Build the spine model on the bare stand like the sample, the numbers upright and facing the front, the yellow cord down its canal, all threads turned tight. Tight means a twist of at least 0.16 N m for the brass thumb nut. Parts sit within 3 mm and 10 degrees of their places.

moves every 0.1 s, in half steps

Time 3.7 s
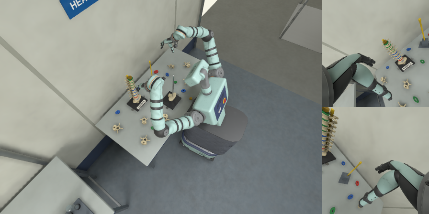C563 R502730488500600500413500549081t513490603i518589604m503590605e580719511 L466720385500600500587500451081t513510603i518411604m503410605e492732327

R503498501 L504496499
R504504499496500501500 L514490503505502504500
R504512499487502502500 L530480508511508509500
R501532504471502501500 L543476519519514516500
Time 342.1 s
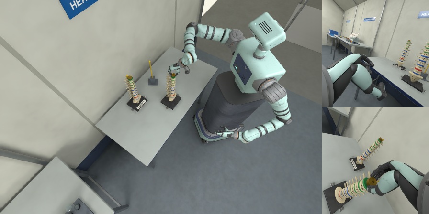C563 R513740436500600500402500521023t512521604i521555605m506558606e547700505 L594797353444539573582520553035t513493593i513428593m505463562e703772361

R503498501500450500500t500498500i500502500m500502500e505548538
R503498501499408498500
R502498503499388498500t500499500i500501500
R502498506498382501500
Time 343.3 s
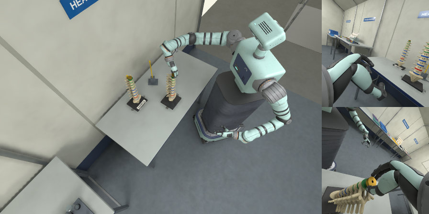C563 R513741436500600499541499409027t512519604i520559605m506559606e548721506 L593797353444539573582520553035t513493593i513428593m505463562e703772361

hold
hold
R501498502500500500500
Rt501501500
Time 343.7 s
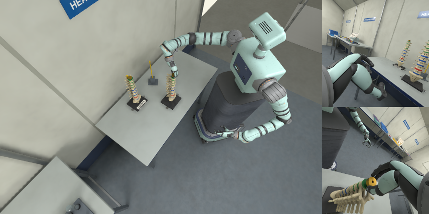C563 R513741436500600500541500409026t512520604i520559605m506559606e548721506 L594797353444539573582520553035t513493593i513428593m505463562e703772361

Rt501505500i500495500m500494500
R503496501500502500500
R503496501500504500500t500501500i500495500m500494499
R503498501500504500500t500502500i500499500m500498499
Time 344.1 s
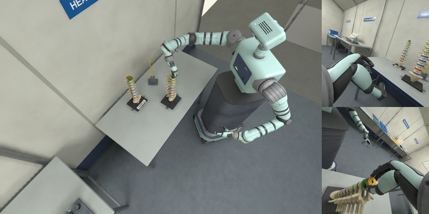C563 R513740436500600500540500408023t513520605i520555606m506555606e548721506 L594797353444539573582520553035t513493593i513428593m505463562e703772361

R504498502500504500500t501514496i499495498m499493497
Rt503525492i499490497m499489495
R501496502500516500500t504532487i498487495m499485493
R501496502500538500500
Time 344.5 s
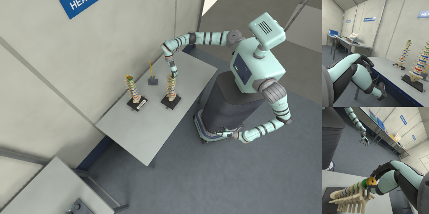C563 R513741436500600500530500405019t512523604i520554605m505554605e548721508 L593797353444539573582520553035t513493593i513428593m505463562e703772361

R503496501500546500500i498486495
R503496501500534500500t504529488
R503496501500524500500
R503496501500520500500
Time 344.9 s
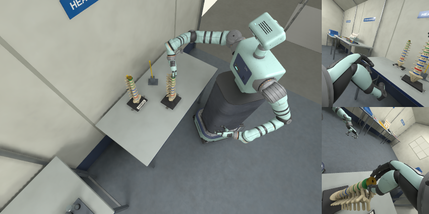C563 R513741436500600500508500400018t511523604i521554605m505554605e550722513 L594797353444539573582520553035t513493593i513428593m505463562e703772361

R503496501500518500500
R504496499500520500500e503506508
R504496499500526500500
R503496501500536500500
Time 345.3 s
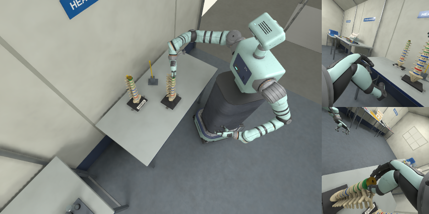C563 R513741436500600500487500401018t511523604i521554605m505554605e551722516 L593797353444539573582520553035t513493593i513428593m505463562e703772361

R503496501500542500500t507529488
R504496499500544500500
R503496501500546500500
R503496501500546500500
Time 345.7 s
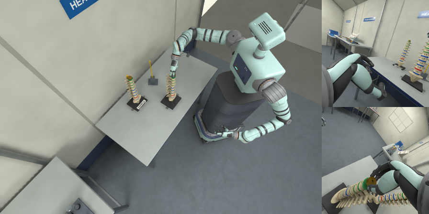C563 R513741436500600500455500411018t512523604i521554605m505554605e552720520 L593797353444539573582520553035t513493593i513428593m505463562e703772361

R504496499501546502500
R504496499501546502500
R503496498500546500500
R503496498500546500500
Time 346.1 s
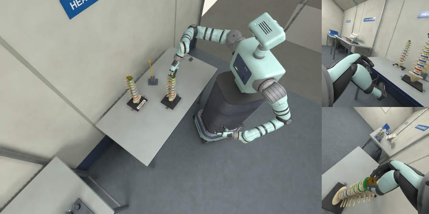C563 R513741436500600500427500432018t512523604i521554605m505554605e552716521 L594797353444539573582520553035t513493593i513428593m505463562e703772361

R503496498500546500500
R503496498500544500500
R503496498500544500500e492486481
R503496498500546500500t507529488i497485495
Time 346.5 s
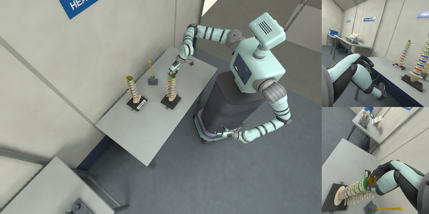C563 R513741436500600500408500461018t511523604i521554605m505554605e551712518 L594797353444539573582520553035t513493593i513428593m505463562e703772361

R502496499500546500500
R502496499502546499500
R503496498502546499500
R503496498500546500500
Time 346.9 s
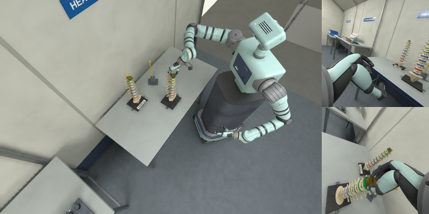C563 R513741437500600500400500495018t512523604i520554605m505554605e549706512 L594797353444539573582520553035t513493593i513428593m505463562e703772361

R503496498500546500500
R502496499502546499500
R502496499502536499500
hold
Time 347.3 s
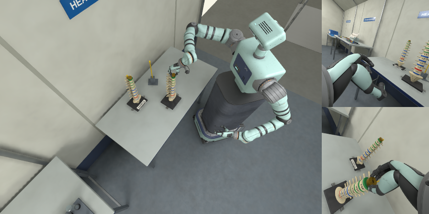C563 R513741436500600500403500523018t509523604i521554605m505554605e547700506 L594797353444539573582520553035t513493593i513428593m505463562e703772361

Rt510529487
R503496501500502500500
hold
hold
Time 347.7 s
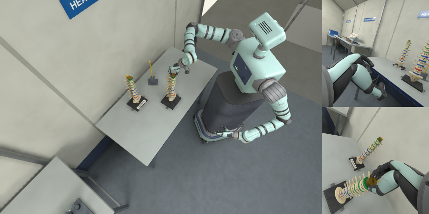C563 R513741436500600500403500524018t509523604i521554605m505554605e547699505 L594797353444539573582520553035t513493593i513428593m505463562e703772361

R503496501502498499500t506516496i498492498m500492497
Rt500500501i500499500m500499500
R503496501500498500500t500499500i500501500m500501500
R503496501500492500500t500499500i500502500m500501500
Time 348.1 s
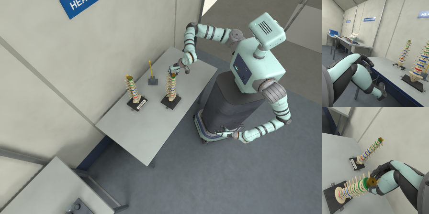C563 R513741436500600500402500521022t508521605i521555606m505556606e547699505 L594797353444539573582520553035t513493593i513428593m505463562e703772361

R503496501500464500500t501499499m500502499
R503498501500434500500t501498500i500502500m500502500
R502498503500420500500t501497499i500503499m500502499
R502496503500418500500t500498500i500502500m500501500e515556550
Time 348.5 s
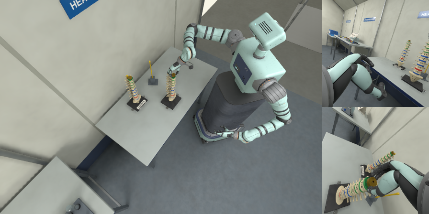C563 R513740436500600500404500473027t509519604i521558605m505559605e549708514 L594797353444539573582520553035t513493593i513428593m505463562e703772361

R501498502500418500500t501499500
R501498502498424501500t502500500
R501496502498452501500t503501501i499500500
Rm500499500
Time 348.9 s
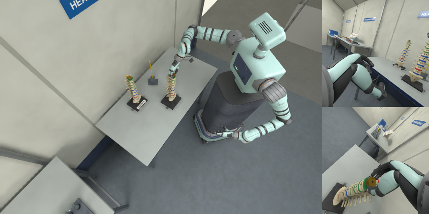C563 R513740436500600500425500434028t511519604i520559605m505559606e552716520 L594797353444539573582520553035t513493593i513428593m505463562e703772361

hold
Rt501501500
R503498501
hold
Rt501506500i500495500m500494500
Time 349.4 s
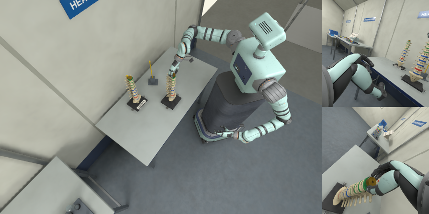C563 R513740436500600500425500434026t512520605i520559605m505558606e552716520 L594797353444539573582520553035t513493593i513428593m505463562e703772361

R503498501500502500500
Rt500501500i500495500m500494500
R503498501500504500500t501506498i500497499m500496498
Rt502518495i499492498m500492496
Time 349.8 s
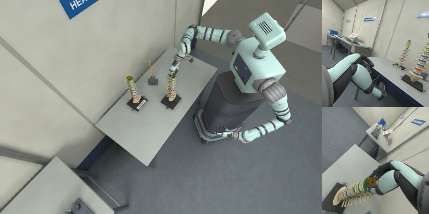C563 R513741436500600500423500436021t512521605i520555605m505555606e552716520 L593797353444539573582520553035t513493593i513428593m505463562e703772361

R503498501500502500500t503528490i498488496m500487494
R503496501500514500500t504531487i498486495m500486493
R503496501500532500500i498486495m499485494
R502496499500538500500m499484493
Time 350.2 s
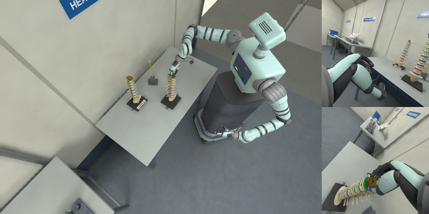C563 R513741436500600500414500448018t509524604i521554605m506555606e551714519 L594797353444539573582520553035t513493593i513428593m505463562e703772361

R500496500501528502500t507529488i497486495
R500496500500520500500
R501496502500516500500
R501496502500516500500t511530488
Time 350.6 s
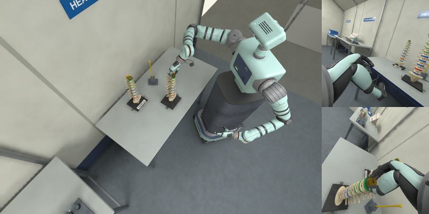C563 R513741436500600500408500461018t507523604i521553605m507555606e550712517 L594797353444539573582520553035t513493593i513428593m505463562e703772361

R501496502500518500500
R501496502500524500500t513530487
R501496502500536500500
R501496502500540500500
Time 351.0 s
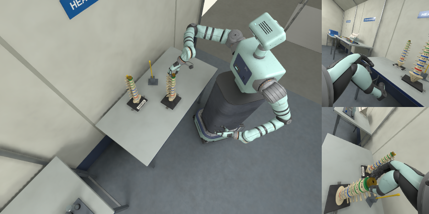C563 R513741436500600500402500482018t506524604i521553605m507555606e549709514 L594797353444539573582520553035t513493593i513428593m505463562e703772361

R501496502500530500500t515530487m497483492
R501496502500520500500
R499496503500518500500
R502496503500494500500t517530487
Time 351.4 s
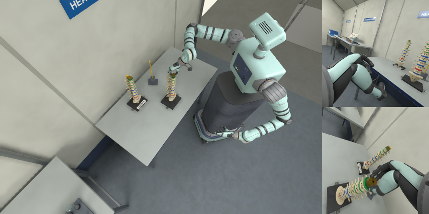C563 R513741436500600500400500495017t507523604i521553605m503555605e548705511 L594797353444539573582520553035t513493593i513428593m505463562e703772361

Rm501485493
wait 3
Rt509516496i498493498m500492497
Rt501500500i500499500m499500500
Rt500499500i500501500m500501500
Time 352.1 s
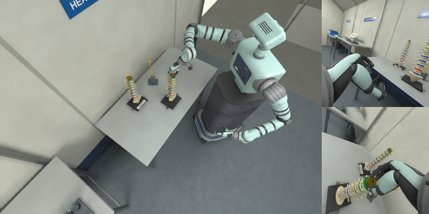C563 R513741436500600500401500490020t508522604i521554605m504556606e549706512 L594797353444539573582520553035t513493593i513428593m505463562e703772361

Rt500499500i500502500m500501500
R503498501t501499500i500502500m500502500
Rt501498500i500503500m500503500
Rt503492500i500508500m500509500
Rt504489500i499510500m501510500
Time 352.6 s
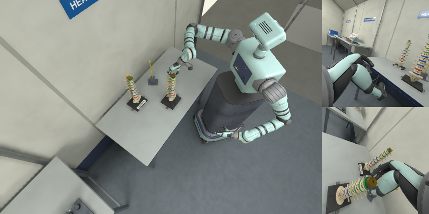C563 R513741436500600500400500490032t509517604i521560605m504562606e549706512 L594797353444539573582520553035t513493593i513428593m505463562e703772361

Rt504492500m501507500
Rt502497500
Rt501500500
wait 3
R501488502
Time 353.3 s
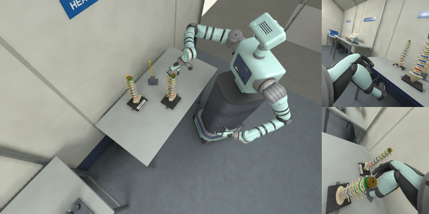C563 R513741436500600500400500490042t512512604i520566605m505567606e549706512 L594797353444539573582520553035t513493593i513428593m505463562e703772361

R501470502
R491466516501498497500
R474476540502496492500
R461492556504496488500
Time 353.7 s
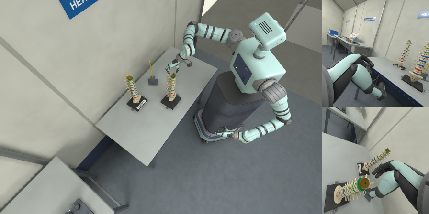C563 R510735440503600500401503489042t512512604i520566605m505567606e550704515 L594797353444539573582520553035t513493593i513428593m505463562e703772361

R458506558502498489500
R465512548502500492500
R475508534502500496500
R486504519
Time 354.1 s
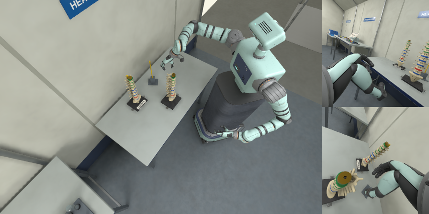C563 R502738450510599502401510488042t512512604i520566605m505567606e551706519 L593797353444539573582520553035t513493593i513428593m505463562e703772361

R497498507500500500500
hold
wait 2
Ri500501500m501499499
Rt500495501i498507501m500490495
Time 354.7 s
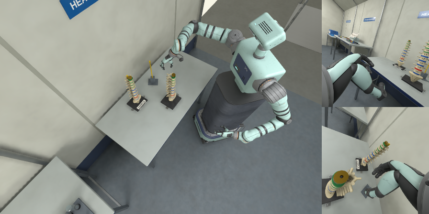C563 R502738451510599502401510488042t512512604i520567605m505567606e551706520 L594797353444539573582520553035t513493593i513428593m505463562e703772361

Rt501487501i496515501m499478483
Rt501481499i494519499m499473468
Rt501483498i495515497m501481464
Rt500489498m501491474
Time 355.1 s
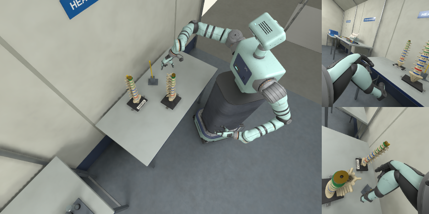C563 R502738451510599502401510488055t513495605i515586605m504539575e551706520 L594797353444539573582520553035t513493593i513428593m505463562e703772361

Ri498503499m501498488
Rm500499496
hold
R497500507t500505501i500493501m500500499
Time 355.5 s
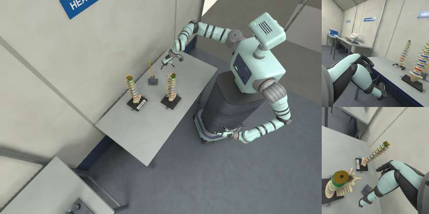C563 R502738451510599502401510488060t513490603i513588604m505536563e551706520 L594797353444539573582520553035t513493593i513428593m505463562e703772361

R488504521501500497500t500510501i500488501
R476510536501502497500t500513501i500488501
R465516548501502497500t500513500i500492499
R454518561501504497500t500511500i500492499
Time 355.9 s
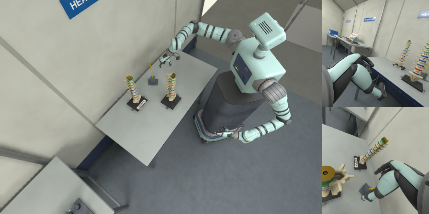C563 R497740457512599502401512489043t513501605i513575606m505537563e552708522 L594797353444539573582520553035t513493593i513428593m505463562e703772361

R445522572500508500500t500512500i500490500
R438522579499510503500t500512500i500488500
R436522580499512506500t500507500i500494500m500500499
R437520578501514509500t500498500i500499500m500500499
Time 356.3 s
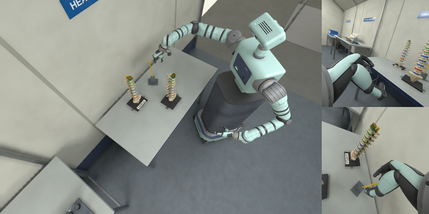C563 R483746474512599501401512496022t513515605i513563605m505537562e554712526 L594797353444539573582520553035t513493593i513428593m505463562e703772361

R439518574501516512500t500501500i500498500m500500501
R445518565500516514500t500506499i500492499m500499500
R454516554500516514500t501519496i502481495m500500498
R467516537501512512500t500501500i500499500m500501500
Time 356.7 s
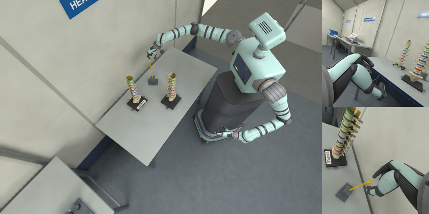C563 R470751489504600500400504508012t513521604i513555604m505536562e555715526 L594797353444539573582520553035t513493593i513428593m505463562e703772361

R480514521501508509500t500497501i499506501m500500501
R491510511
R498504504
hold
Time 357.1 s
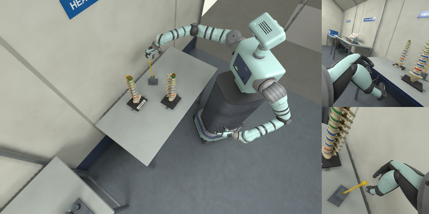C563 R466754492500600500401500511017t513518605i513561605m505536563e554717526 L594797353444539573582520553035t513493593i513428593m505463562e703772361

hold
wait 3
R503494498
hold
hold
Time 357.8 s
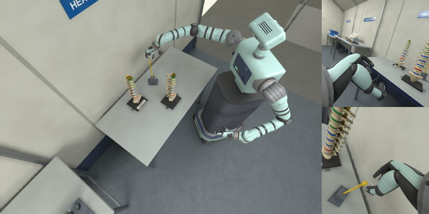C563 R467753492500600500401500511018t513518605i513561605m505536563e554717526 L594797353444539573582520553035t513493593i513428593m505463562e703772361

hold
R498514501t500507500i500495500
R497534502
R496542501498500501500i500495500
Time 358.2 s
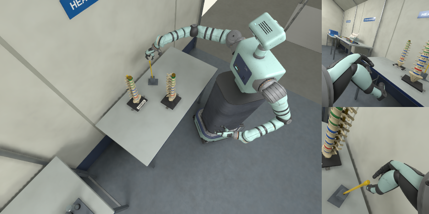C563 R466758492500600500401500511011t513523605i513557605m505536563e554718525 L594797353444539573582520553035t513493593i513428593m505463562e703772361

R496538501t500505500i500495500
R496528501t500505500i500495500
R498516501t499505500i500495500
R500506500t500505500i501495500
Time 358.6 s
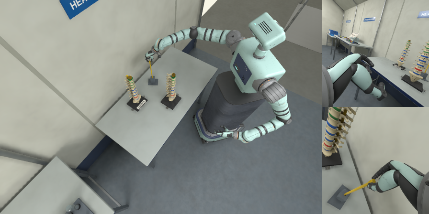C563 R465764492500600500401500511003t513528605i513552606m505536563e554722524 L594797353444539573582520553035t513493593i513428593m505463562e703772361

hold
Rt501506498i501494498m500500499
R503498501t501511496i501489496m500500497
Rt502515494i502486494
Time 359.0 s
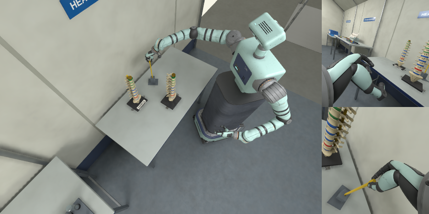C563 R465765492500600500401500511001t513530605i513551605m505536561e554722524 L594797353444539573582520553035t513493593i513428593m505463562e703772361

Rm500500497
R503496501t502516494i503485494m500500497
Rt501513496i502488496
Rt501508498i501492498m500500497
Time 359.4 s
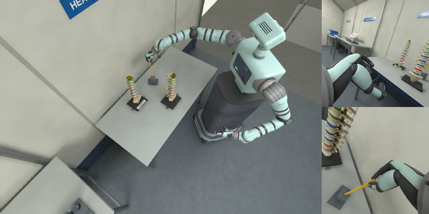C563 R465765492500600500401500511001t513530604i514551605m505536558e554722524 L594797353444539573582520553035t513493593i513428593m505463562e703772361

Rt501507498i501493498
R503494501i501492498m500500497
R503486501
R502474499
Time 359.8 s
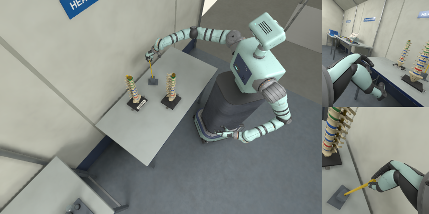C563 R465764492500600500401500511001t513530605i513551606m505536555e554722524 L594797353444539573582520553035t513493593i513428593m505463562e703772361

R502460499
R502448499m500501499
R502436499
R504426499502500499500
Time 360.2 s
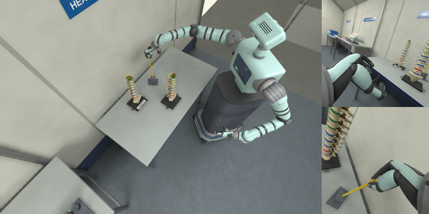C563 R465751492500600500401500511002t513530605i513551606m505537554e554717524 L594797353444539573582520553035t513493593i513428593m505463562e703772361

R510416493508500497500
R516410484515498497500
R532410466524494496500
R550408449530490494500
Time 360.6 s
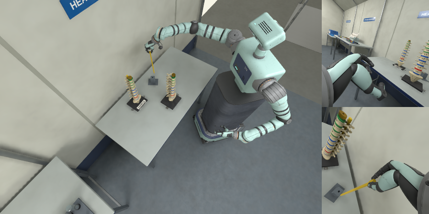C563 R470733487502599513400501508002t513530605i513551606m505537554e552708521 L593797353444539573582520553035t513493593i513428593m505463562e703772361

R557408441528486495500t502509497i501491497
R556408440520482498500t502511496i502489496m500500499
R556410440513480498500t502513496i502488496
R556410440506478498500t502514495i502486495
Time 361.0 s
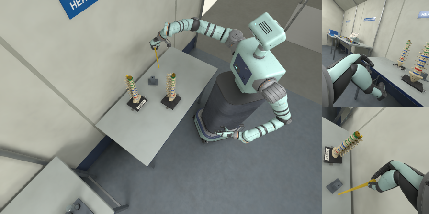C563 R481713475500596527400502495001t513530604i514550605m506537553e551698516 L594797353444539573582520553035t513493593i513428593m505463562e703772361

R553408439502474499500t502516494i502485494
R551408440497472499500t502516494i502484494
R549408441493472500500
R549406444488472501500t501514495i502487495
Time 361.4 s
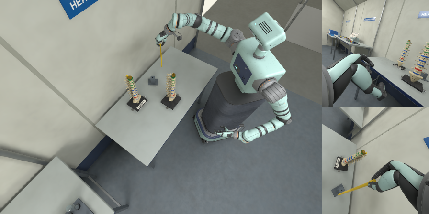C563 R492693461494597524404501474001t513530604i513550605m506537553e552688512 L594797353444539573582520553035t513493593i513428593m505463562e703772361

R549406444484470499500t501512496i502488496
R546408444483468497500t501510497i502490497
R543412446482468495500t501507498i501493498
R541416450479470495500t501509497i501491497
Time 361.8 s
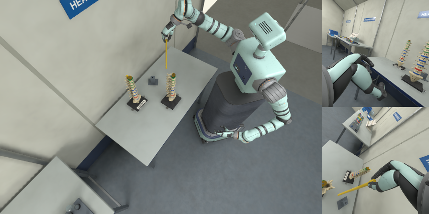C563 R501674449493599509412498452001t513530605i513551606m506537553e553679505 L594797353444539573582520553035t513493593i513428593m505463562e703772361

R535430456480474492500t501511496i501489496
R528444463483476493500t502512496i502488496
R522464475487482495500t502514495i502486495
R514482485491488497500t502516494i503485494
